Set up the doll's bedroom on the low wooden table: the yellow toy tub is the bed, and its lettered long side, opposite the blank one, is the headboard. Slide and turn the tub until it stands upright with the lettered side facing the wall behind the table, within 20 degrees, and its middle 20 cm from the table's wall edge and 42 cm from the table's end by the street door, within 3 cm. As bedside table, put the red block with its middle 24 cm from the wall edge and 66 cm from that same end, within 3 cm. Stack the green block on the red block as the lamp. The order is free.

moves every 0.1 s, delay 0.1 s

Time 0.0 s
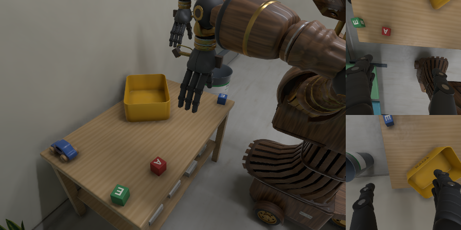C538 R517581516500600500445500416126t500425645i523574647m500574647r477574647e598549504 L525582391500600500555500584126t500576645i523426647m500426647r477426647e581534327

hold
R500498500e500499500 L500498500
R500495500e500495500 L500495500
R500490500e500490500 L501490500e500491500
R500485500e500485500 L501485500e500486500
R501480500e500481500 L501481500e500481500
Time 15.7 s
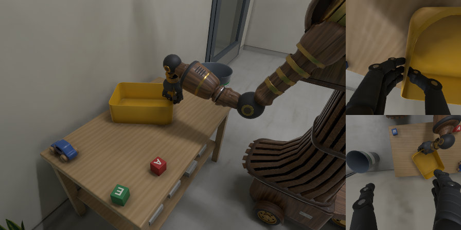C538 R517521516500600500445500416126t500425645i523574647m500574647r477574647e597490504 L506639473505594534400506498000t500512643i523496643m500496647r477495647e575604408

L495500517501482495500
L493500516502482495500
L491500516502482495500
L490500515503482495500
L488500514503482496500m500516492r500518491
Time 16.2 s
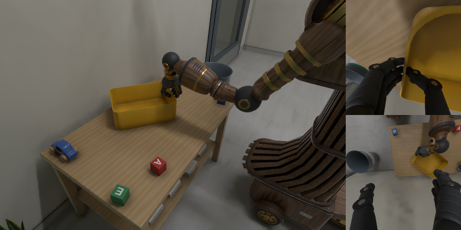C538 R517521516500600500445500416126t500425645i523574647m500574647r477574647e597490504 L503639482502593537407516465000t500512643i523496643m500496647r477495647e573601415

L486500513503482496500
L485501512504482496500
L484500510504483496500
L484500508503484497500
L485500507503486497500
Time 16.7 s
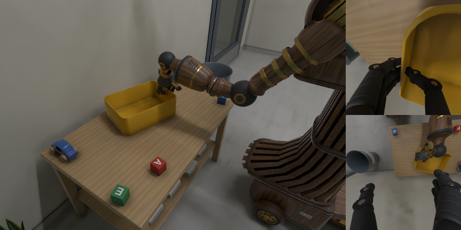C538 R517521516500600500445500416126t500425645i523574647m500574647r477574647e597490504 L495639489496591542425525439000t500511643i523496643m500496647r477494648e569598419

L487500505503488498500t500484493i500506497m500516491r500519490
L489500503503490499500
L491500502503492499500
L495500502
hold
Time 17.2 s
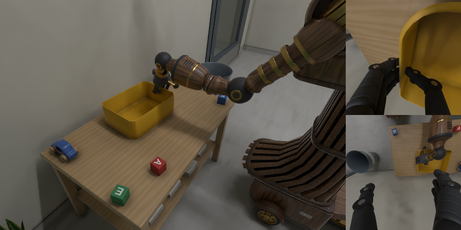C538 R517521516500600500445500416126t500425645i523574647m500574647r477574647e597490504 L488639491490589545440531426000t500511643i523496643m500496647r477495648e566596420

L500500500500499500500
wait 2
Lt500488495i500505497m500513493r500515492
L500499500t500496499i500502499m500504498r500505498
L500498500t500501500i500499500m500499500r500499500
L500496500t500502500i500498500m500498500r500498500
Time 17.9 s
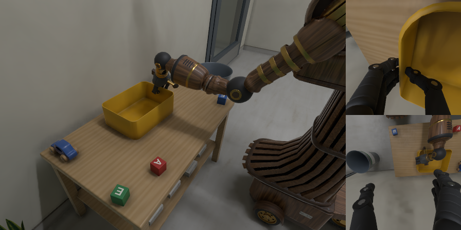C538 R517521516500600500445500416126t500425645i523574647m500574647r477574647e597490504 L488639492490589545441531425000t500512643i523496644m500495647r477494648e566595420

L501490500t500503500i500497500m500497500r500497500
L501482500t500504500i500496500m500496499r500496499
L500474500t500515501i500486502m500482499r500483499
L500468497t500523501i500477502m500478499r500482499
L498470482t500529501i500472502m500473500r500478499
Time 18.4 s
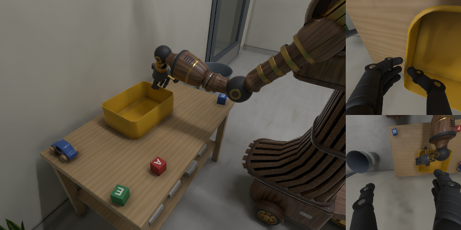C538 R517521516500600500445500416126t500425645i523574647m500574647r477574647e597490504 L488630492490588545441531425018t500521644i523486645m500485647r477484647e566595420

L496475465501500501500t500525500i500473501m500475500r500476499
L497483454500501502500t500515500m500482500r500480500
L498490449499502502500t500506500r500487500
L499494448499502502500
L500497448498501503500i500498500
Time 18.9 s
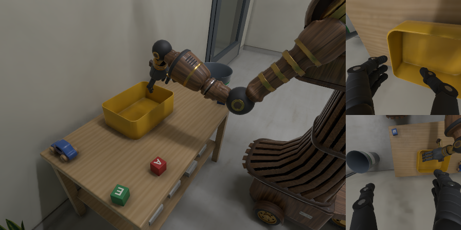C538 R517521516500600500445500416126t500425645i523574647m500574647r477574647e597490504 L486620470487588545439529426072t500547645i523456646m500456647r477456647e563597405

L501500447497501504500
L500503447497501504500
L499507448496500504500
L500509448496500503500
L502510449496500502500
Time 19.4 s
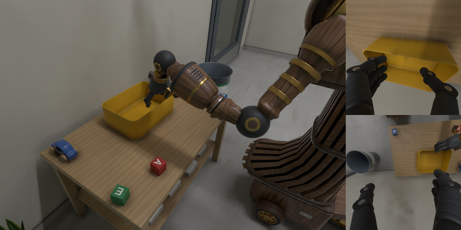C538 R517521516500600500445500416126t500425645i523574647m500574647r477574647e597490504 L486622441481590540437520425073t500547645i523455646m500456647r477455647e565597375

L503511448496501501500
L504510448496501501500
L505510448495500501500
L506510449495500501500
L506509449494500501500
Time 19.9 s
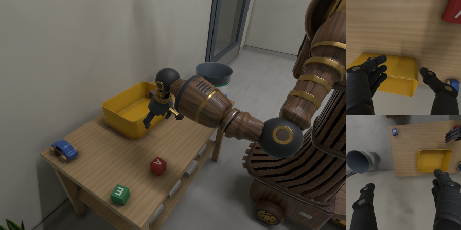C538 R517521516500600500445500416126t500425645i523574647m500574647r477574647e597490504 L488628412479592532436512424073t500547645i523455646m500455647r477455647e568584345

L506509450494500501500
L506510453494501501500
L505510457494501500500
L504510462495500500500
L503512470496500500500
